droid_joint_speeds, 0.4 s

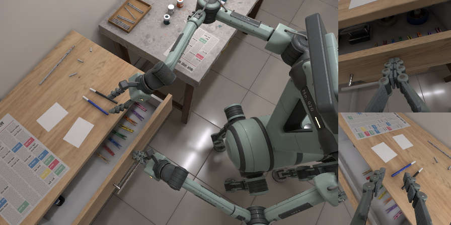R joints 90 44 -83 99 -131 71 62, 740 -189 257, 76 -3 -64, -4 -100 0, 46. L joints 41 16 -35 91 -137 64 -7, 701 -21 97, 55 -56 -62, -71 -70 0, 0. Torso joints 275. Camera 612 197 1065, -7 -36 -93, -98 19 0

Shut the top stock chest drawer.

[0.00, 0.00, 0.00, 0.00, 0.00, 0.00, 0.00, 0.60, 0.35, -0.43, -0.10, -0.81, -0.03, -0.32, -0.16, 1.00, 0.000]
